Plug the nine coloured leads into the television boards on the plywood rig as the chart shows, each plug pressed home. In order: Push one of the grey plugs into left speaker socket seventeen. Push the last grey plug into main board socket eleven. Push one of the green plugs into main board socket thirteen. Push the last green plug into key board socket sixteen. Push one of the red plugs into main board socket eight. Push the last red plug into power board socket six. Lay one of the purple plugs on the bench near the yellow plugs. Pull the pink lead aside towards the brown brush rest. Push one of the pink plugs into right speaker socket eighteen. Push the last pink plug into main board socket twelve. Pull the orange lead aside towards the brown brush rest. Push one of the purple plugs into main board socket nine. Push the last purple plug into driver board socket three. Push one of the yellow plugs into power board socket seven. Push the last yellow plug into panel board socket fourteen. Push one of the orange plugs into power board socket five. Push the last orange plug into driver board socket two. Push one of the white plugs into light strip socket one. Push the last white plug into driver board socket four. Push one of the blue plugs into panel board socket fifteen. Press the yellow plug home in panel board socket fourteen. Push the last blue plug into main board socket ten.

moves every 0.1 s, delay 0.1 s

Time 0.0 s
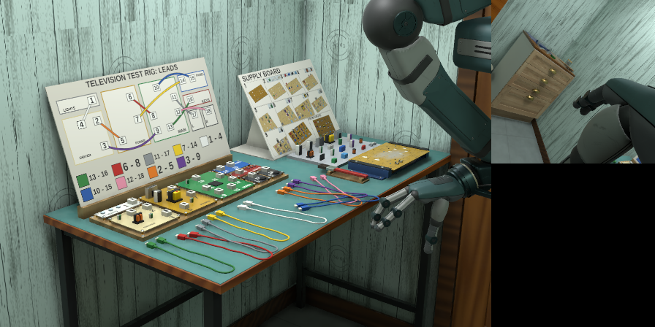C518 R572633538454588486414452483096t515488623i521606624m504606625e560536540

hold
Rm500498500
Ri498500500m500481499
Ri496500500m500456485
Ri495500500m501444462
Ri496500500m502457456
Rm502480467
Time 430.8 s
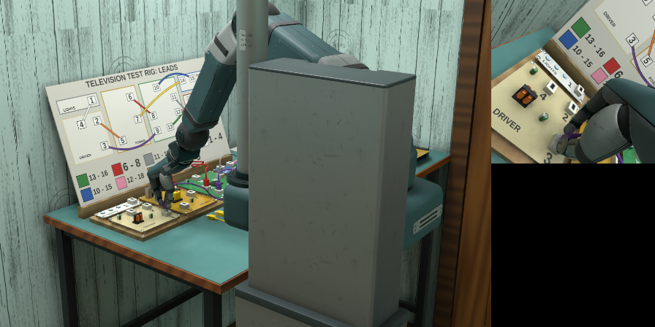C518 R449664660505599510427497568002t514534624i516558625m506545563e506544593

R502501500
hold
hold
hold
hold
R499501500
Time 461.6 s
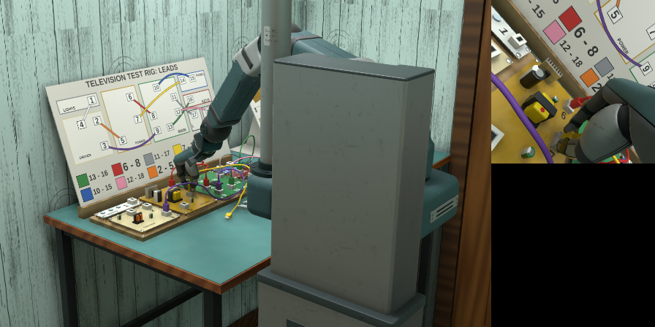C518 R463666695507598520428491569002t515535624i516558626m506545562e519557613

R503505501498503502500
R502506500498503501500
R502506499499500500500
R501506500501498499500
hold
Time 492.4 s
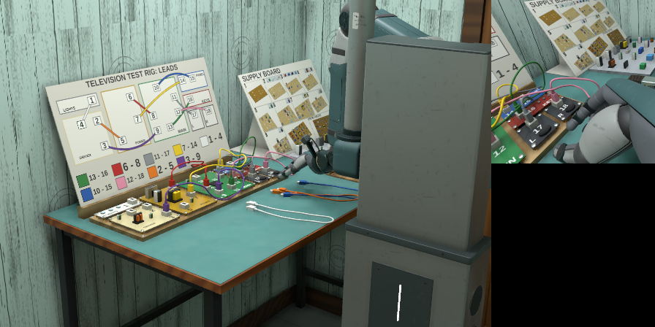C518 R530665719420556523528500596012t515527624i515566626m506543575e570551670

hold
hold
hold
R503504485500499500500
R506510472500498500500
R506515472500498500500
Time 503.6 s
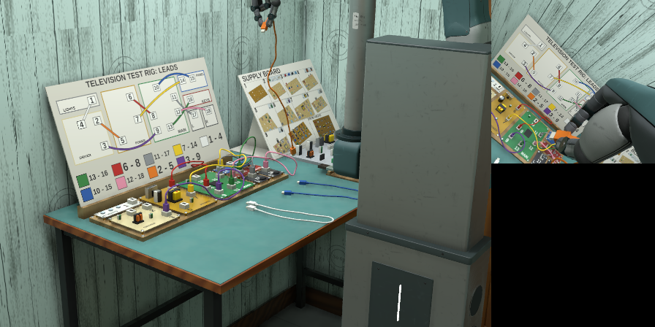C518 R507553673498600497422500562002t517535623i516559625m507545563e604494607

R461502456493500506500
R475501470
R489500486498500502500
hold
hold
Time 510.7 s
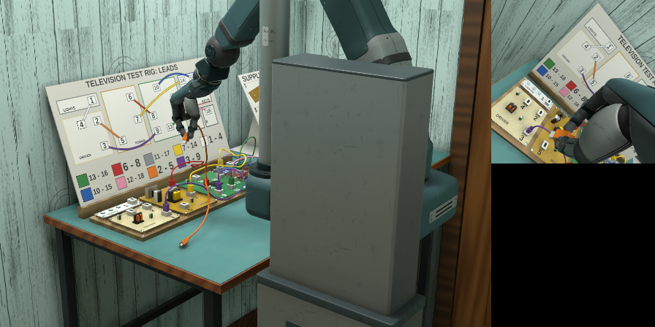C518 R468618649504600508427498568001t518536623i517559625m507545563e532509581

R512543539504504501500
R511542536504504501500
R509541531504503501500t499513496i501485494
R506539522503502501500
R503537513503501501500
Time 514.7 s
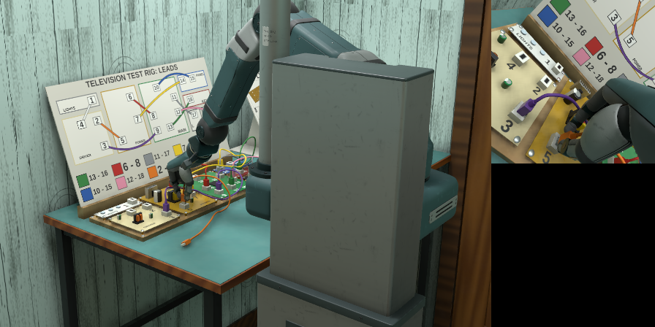C518 R461664672505599512427496569002t513535624i516559625m507545563e516544605

R500501500500500500500
hold
hold
R499501499499501501500
R498502498t503513496i502487496
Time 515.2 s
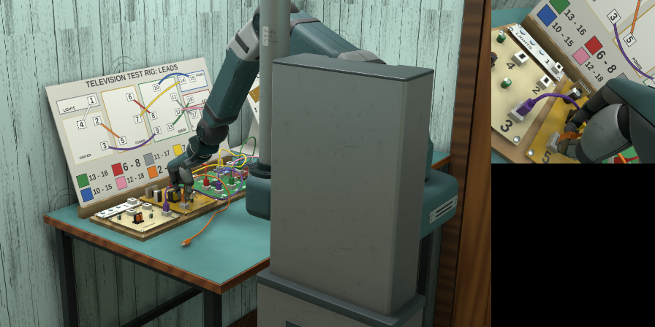C518 R461664672505599512428495569002t513535624i516559625m507545563e516544605

R499502498501498499500
R501502498503495498500
R501503499501500500500
R501503499497505503500
R500503501498504502500
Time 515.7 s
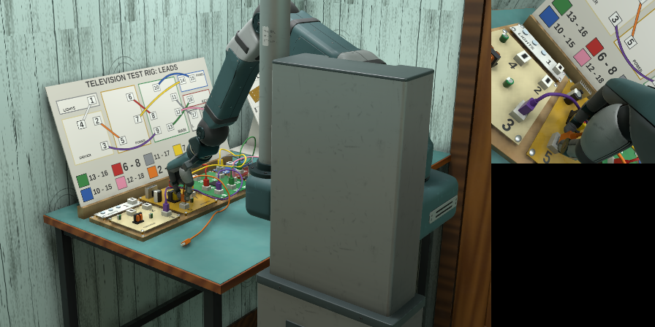C518 R461664672504599512428494569002t513535624i516559625m507545563e516544605

R500504502502499500500
R501504500504496499500
R502505497503496499500
R501505498501500500500
R501505501498503502500
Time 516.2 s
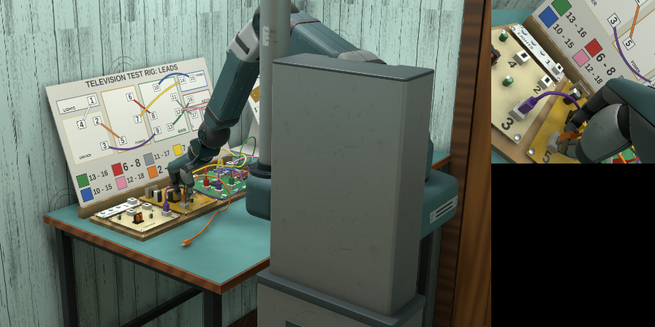C518 R461664672503599516426492567002t513535624i516558625m507545563e516544605

R501505501498503502500
hold
hold
hold
hold
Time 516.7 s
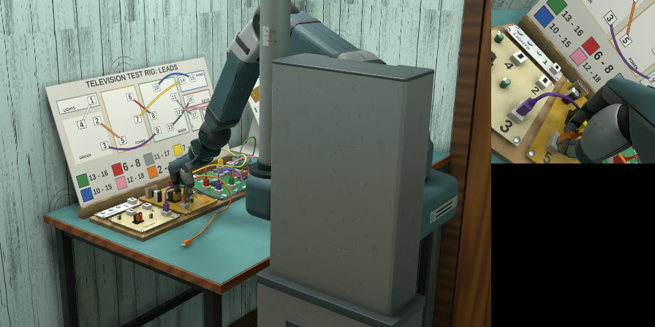C518 R461664673502599515428491569002t513535624i516558625m507545563e516545605

R499506499502497498500t504515495i503485494
R498506499503495497500t504516495i503483494
R500507499501498499500t504517494
R502507499498502501500
R502507499499501500500i503483493
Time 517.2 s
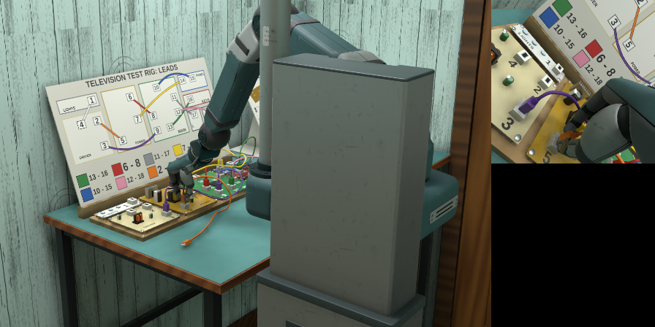C518 R461665673503599516427491568001t513536624i516559626m507545563e516545605

R502508499501498498500
R501509499500499499500
R500509499498502501500
R499509500498501501500
R499509500500498499500
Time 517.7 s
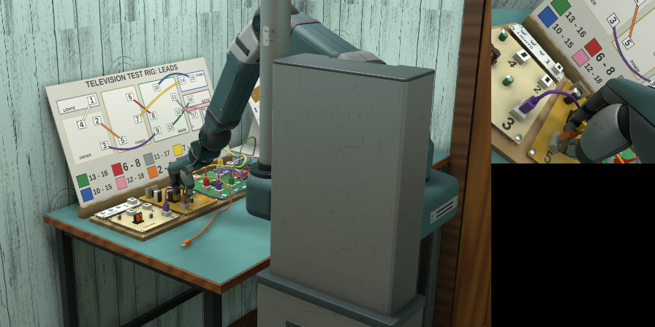C518 R461665673503599517427491567001t513536624i517558625m507546563e516545605

R500509499
R501508499500500499500
R501508499499501500500
hold
hold
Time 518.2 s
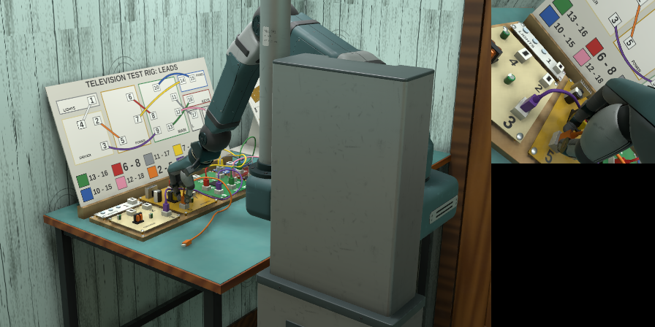C518 R461666673503599517426491567001t514536624i517558625m507546563e516546605

hold
R500504500t503516495i501484494
R500502500t503514496i501485495
Rt503513496i502486495
Rt503513496i502487496
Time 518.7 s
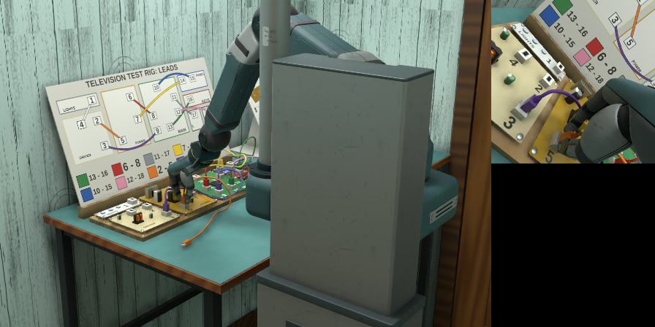C518 R461665672503599517426491567002t513535624i516558625m507546563e516545605

Rt503512496i502488496
hold
Rt503512497i502488496
Rt502509498i501491497m500499501
Rt502503499i500497499m500499505
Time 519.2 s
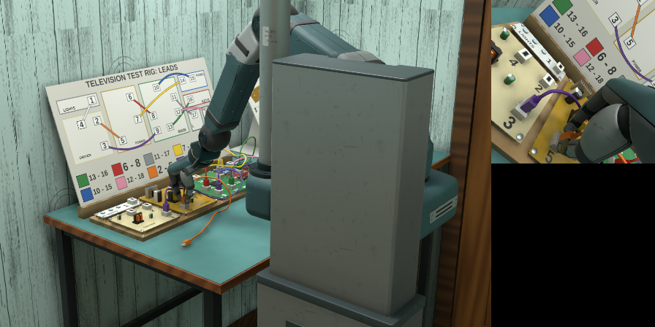C518 R461665672503599517426491567002t513534624i516558625m507545563e516545605

Rt502497500i499504500m500499507
Rt502496500i500505500m499499510
Rt502496500i500505500m499499508
Rm499500507
Rt500499500i499503500m500501505
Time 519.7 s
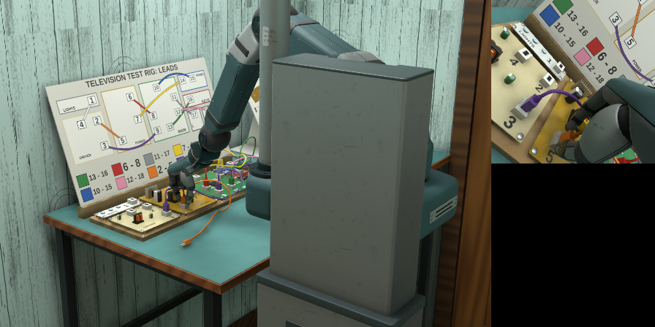C518 R461666672503599517426491567008t515530624i516564625m506543574e516546605

Rm500501505
R498497497500499500500i499501500m500500504
R494491492500498500500
R491482489499498499500m500500501
R491474490498498498500i500499500
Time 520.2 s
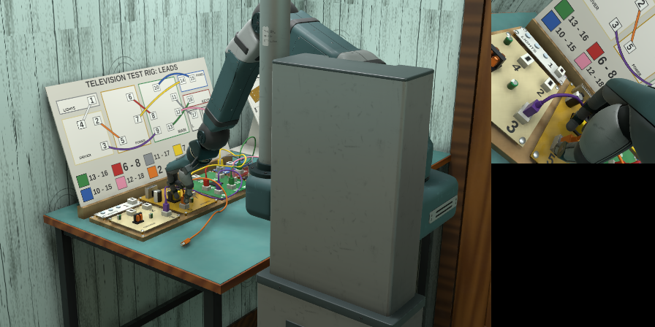C518 R458661669503599516425492565009t515530624i515565625m506544578e516542603

R493464493497498497500m500500498
R496458496495499495500i500499500
R497467498495499496500i500499500m500500498
R498484499m500500498
hold
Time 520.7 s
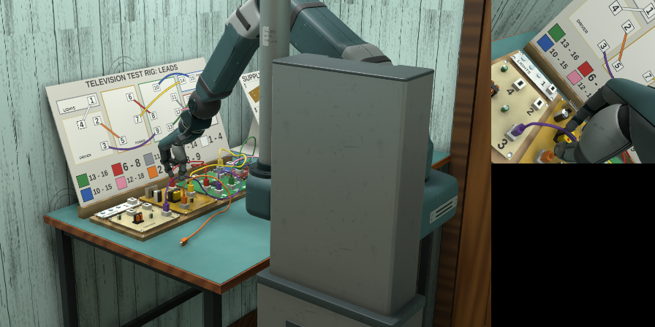C518 R457647668508599511423499564008t515530624i515563625m506544575e518533598

hold
R501500500500500500500
hold
hold
hold
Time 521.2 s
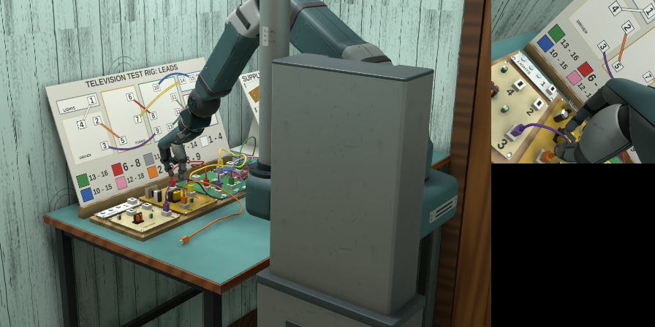C518 R457647668508599510423500564008t515530624i515563625m506544574e518533598

hold
hold
hold
hold
R510502473498501501500t500498500i500503500
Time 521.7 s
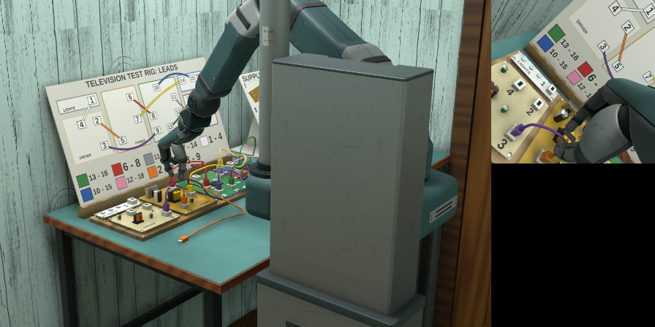C518 R457647668508599510423500564008t515530624i515563625m506544574e518533598

R519504447496503503500
R523506438496503504500
R520512446496502503500
R514522461496501502500
R509529473497501501500
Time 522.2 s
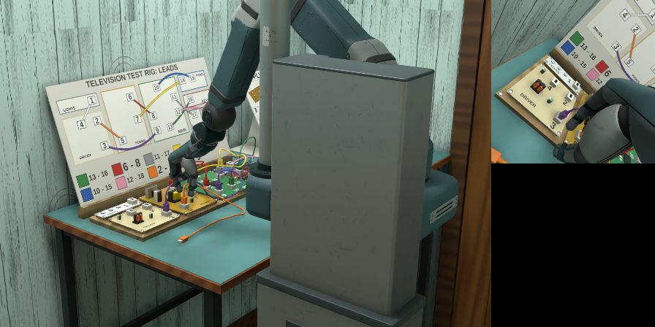C518 R465652642503600504426500567012t515528624i515566625m506544574e519524591

R506533481
R505533485
R503522491499500500500
hold
hold
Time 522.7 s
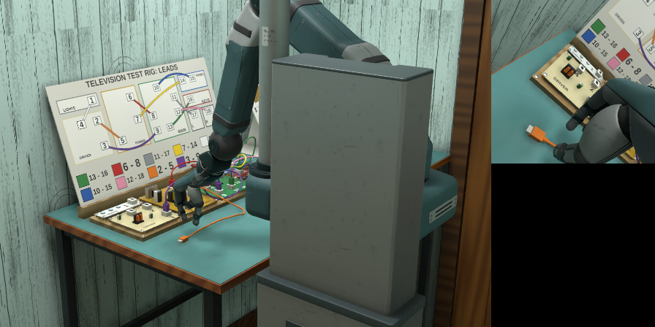C518 R467665636503600502426501567012t515528624i515566625m506544574e514531593

R500500500
R499502499
R495511495500499501500
R491521490500498501500
R491524490500497500500
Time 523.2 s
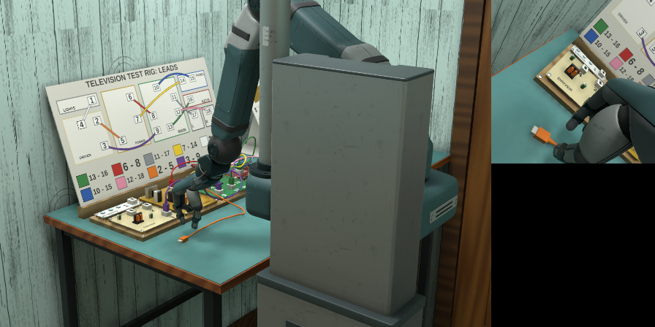C518 R465669634502600502425500566012t515528624i515566625m506544574e512534594

R495520494
R499511498
hold
R500501499
hold
Rt500505500i500496500
hold
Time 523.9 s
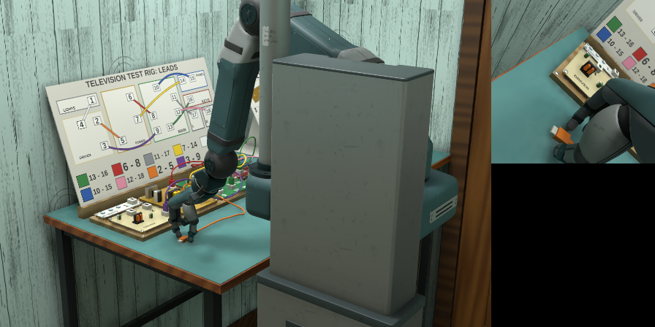C518 R464674633502600503424500565011t515528624i515565625m506544574e509539595

R500501500500500500500t500505500
Rt500505500i501494500
Rt500504500
Rt500504500i501494500
Rt500501500i500497499
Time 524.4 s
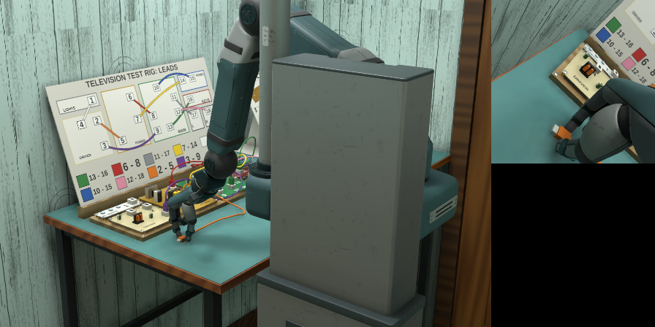C518 R464674633502600503424499565003t515535625i515562626m506544574e509539595

Rt501504499i501493498m500500499
R502502499499502501500t501505498m500500497
R503502500495510505500t500506498i501492498
R503503501490519509500i501493498m500500497
R504503502488524513500m500500497
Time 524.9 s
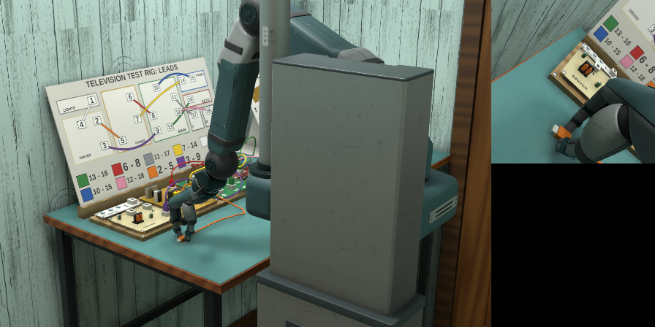C518 R464674633497600499430499572002t515535624i516560626m506544572e510539596

R505503502488526515500m500500497
R505504502489527517500
R505505502489526519500t503505499m500500497
R505506503491525522500
R505506504493524524500
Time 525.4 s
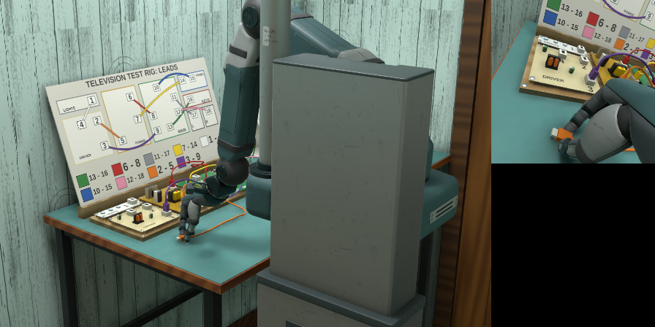C518 R464674633464593489469500595001t513536624i516560626m506544568e510542598

R504507504495521524500
R504507503496518524500t499505498m500500499
R504507503498515524500
R504507504499513525500
R503507504500511525500
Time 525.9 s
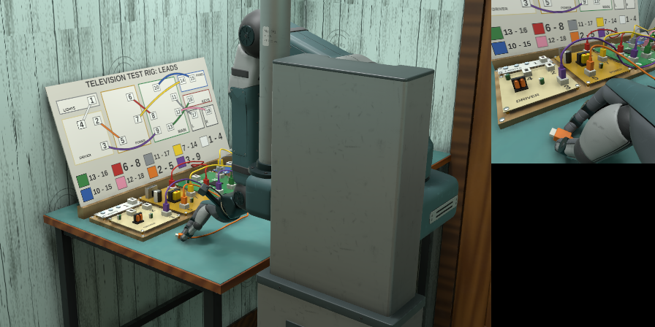C518 R465675635427568501501500600002t516534624i516559625m506544566e508555603

R503507504501509523500
R503505503501505515500
hold
hold
Rt497507499
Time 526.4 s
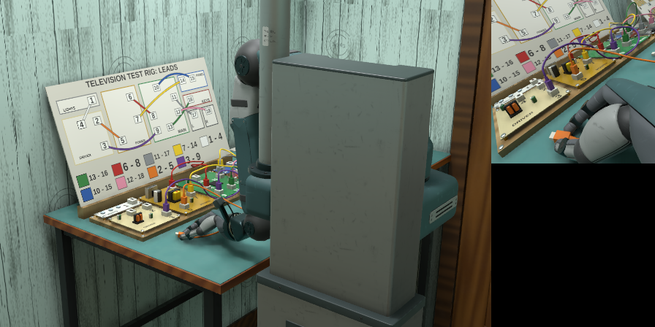C518 R465675636412547510511500599003t517533624i516558625m506544566e507565605

Rt497509498
Rt497514496i501491497
R501502501500500500500t498520493i503485494m500500499
R501495501i503484494m500500498
R501486501
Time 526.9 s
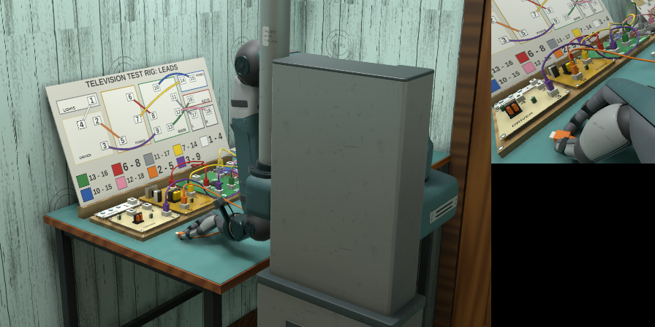C518 R465675636412546510512500599001t517534624i517558625m506544566e507565605

R500479501m500501498
R500477500m500501498
R500483500
R500492500t505518494
hold
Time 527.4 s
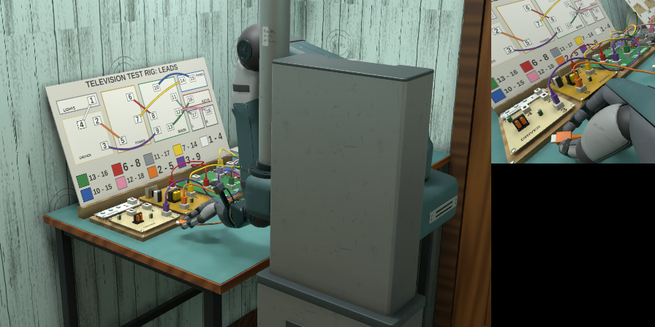C518 R465667637412547510512500599001t511536624i517558625m506545563e508556604

hold
R499500501499497490500t505515495i501485495
R498500501499493480500t505513496i501488496
R497499501499490474500t505511497i501490497
R497500501500488473500t503510497i501491497
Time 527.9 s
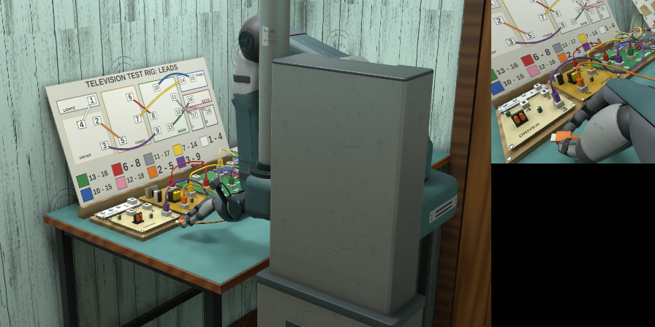C518 R465667637421562505506499600001t513535624i516559626m506545563e510548602

R497500502501485473500t502509497i500492497
R497500501503482473500t501508498i500493498
R496500501505479474500t501507498
R496501501507476475500i501493498m500500501
R495501500509473475500
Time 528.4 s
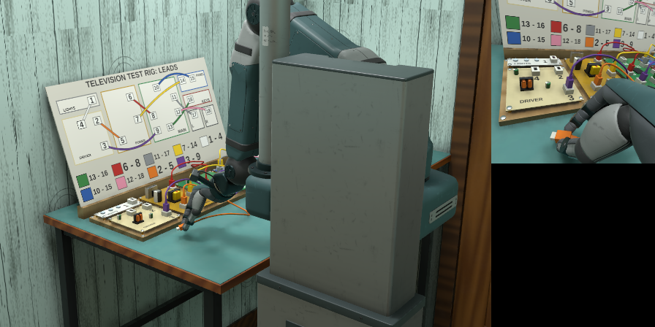C518 R465669637464593490470499595002t514535624i516560626m506545563e513537598

R496502499511469476500t501506498i501493498m500499502
R496502498514466478500
R496503497517464480500
R497503497518465483500
R498505497518469486500
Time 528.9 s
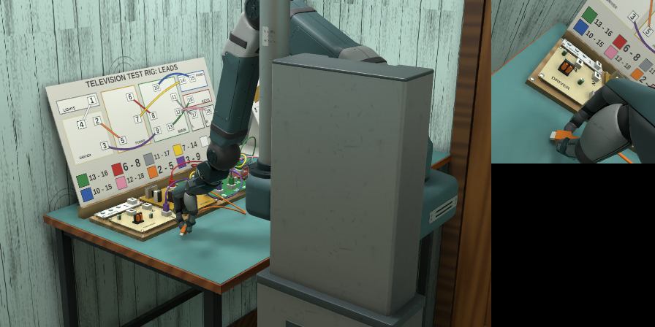C518 R464671637504600507421499562002t514535624i516560626m507544565e511536595

R499505500514477491500i501494498m500500501
R501507502510486495500
R502508504505494498500
R503508505m500500501
R502504505500501500500
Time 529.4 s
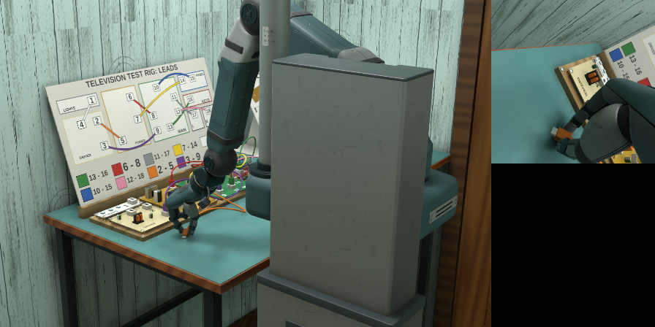C518 R465674639511597524409500542002t514535624i516560626m507544565e510540596

R501502502
hold
hold
Rt500504499i500496499
Rt500501500i500499500
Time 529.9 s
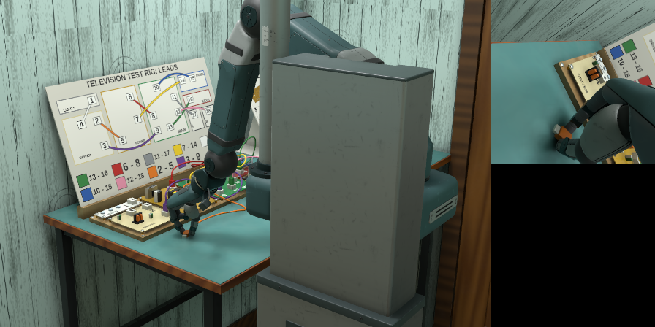C518 R465674639511597524410500543001t515535624i516559625m507544566e510540596

Rt500498500i500502500
Rt500496500i500504500
Rt500494500i499507500m500500501
Rt500494500i499507500m500499503
Ri499507500m500499505
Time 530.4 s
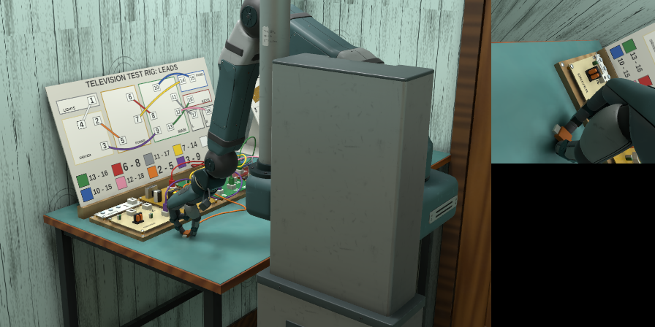C518 R465674639511597523410500543009t514529624i515564625m507544567e510540596

Rt501497500i500505500m500500505
R500497500i500504500m500500505
R500488500i500504500
R500478500t501505500i500497500
R500472500t501512498i501489498m500500498
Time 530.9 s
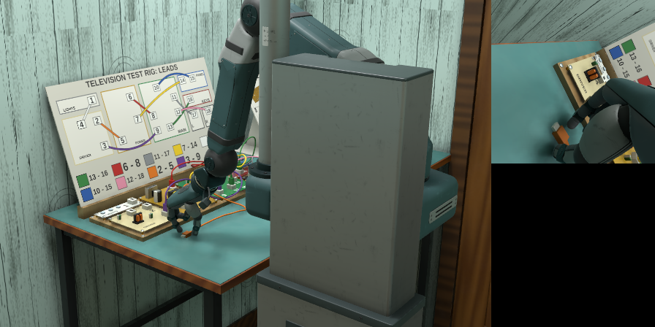C518 R465671639511597523410500543014t515527624i515569625m507543573e511536595

R501475500t500501500i500497500m499500501
R501486500
hold
R500500500
Rt500498500
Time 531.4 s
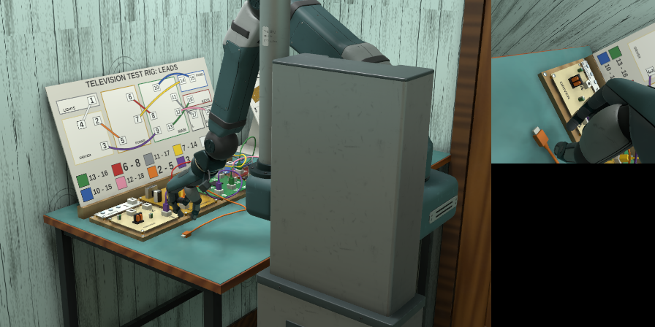C518 R465663639511597523410500543010t515529624i515566625m506543574e514531593

R500495500
R500482500
R500470500
R500464500
R501468500
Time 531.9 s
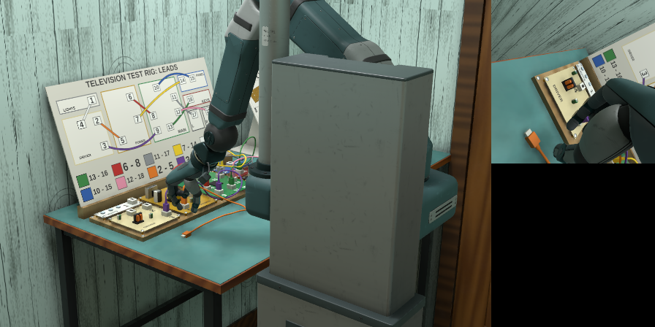C518 R465655639511597524410500543012t515528624i515566625m506543574e517524589

R501481500
hold
hold
hold
hold
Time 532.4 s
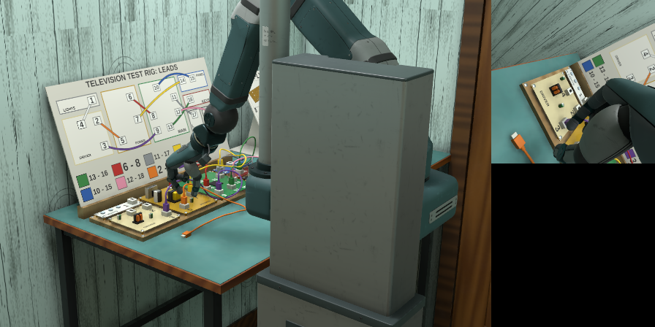C518 R465648639511597523410500543012t515528624i515566625m506543574e520520587

B502500500
B510500501
B525500502
B540500504
B552500505
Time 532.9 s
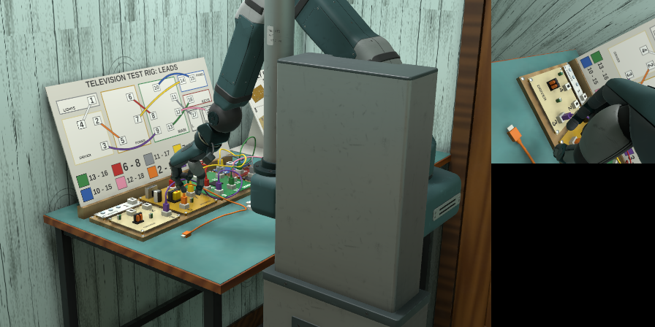C518 R472648648511597523409500542012t515528624i515566625m506543574e525520594

B559500506
B561501507
B557501507
B549500504
B536500501
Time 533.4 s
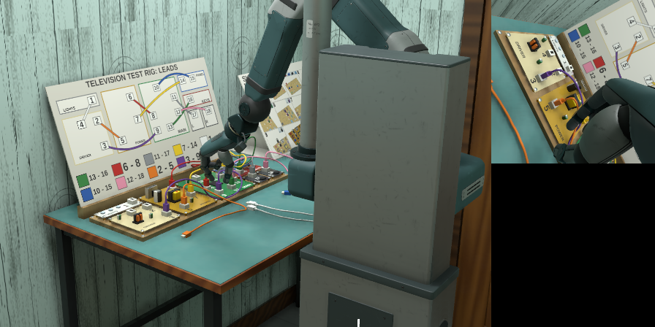C518 R489648668510597523409500541012t515528624i515566625m506543574e542520615

B521500502
hold
hold
hold
hold
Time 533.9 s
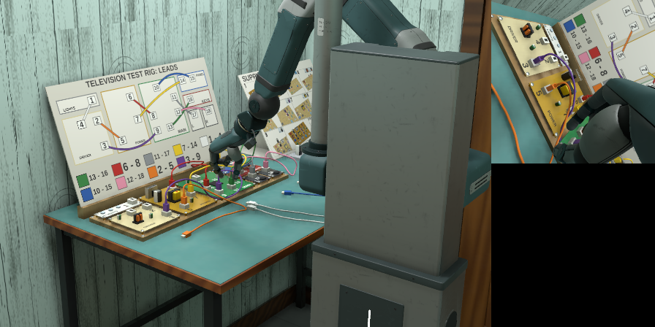C518 R490648670510597524408500540012t515528624i515566625m506543574e546520619

hold
hold
hold
R486507481501494500500
R471515463502488499500
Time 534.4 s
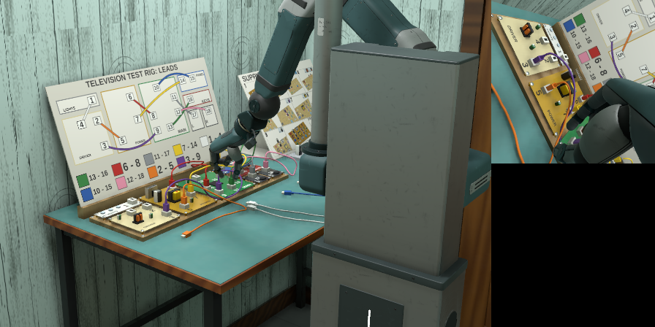C518 R488649668509597524407500538012t515528624i515566625m506543574e544521619

R463519453502485499500
R463518453502485499500
R466518456502486500500
R469519460502488500500
R474521466501490500500
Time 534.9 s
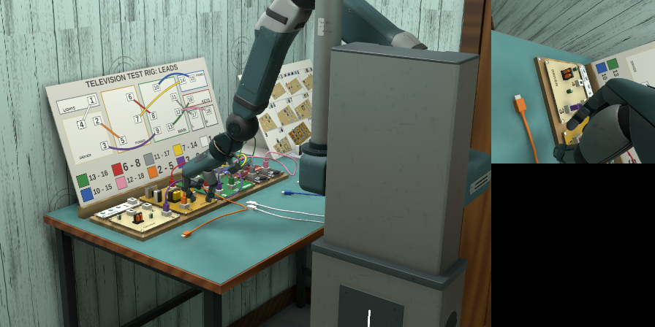C518 R470659647504595530401500513012t515528624i515566625m506543574e531529611

R479520473501492500500
R488513483
hold
R499500497500500501500
hold
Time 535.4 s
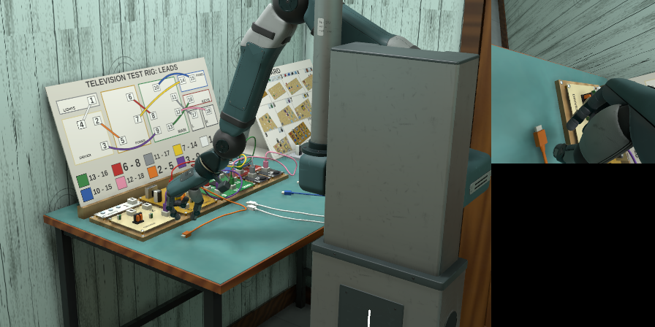C518 R464665640502595531400500506012t515528624i515566625m506543574e526534609

hold
R501502501492510501500
R502504502485520502500
R502505503481525504500
R502505503482526505500
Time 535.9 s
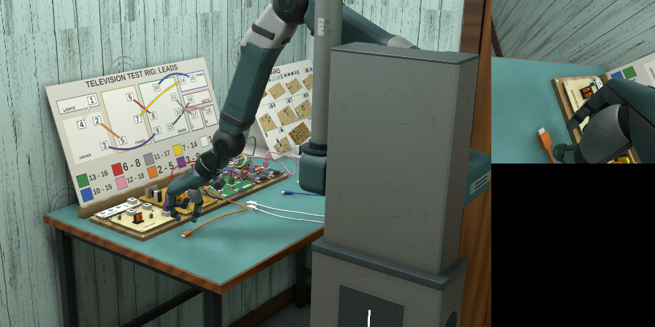C518 R465666639503599510406500533012t515528624i515566625m506543574e526534610

R503506503483526507500
R504507503484525508500
R504510502487522508500
R503513501490516506500
R502515501495509504500
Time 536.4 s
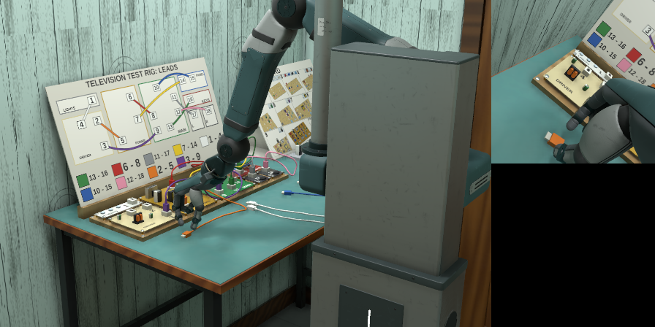C518 R466671639491599489423500564012t515528624i515566625m506543574e526538613

R501514501498504502500
R501509500
R501504500
R501501500500500500500
hold
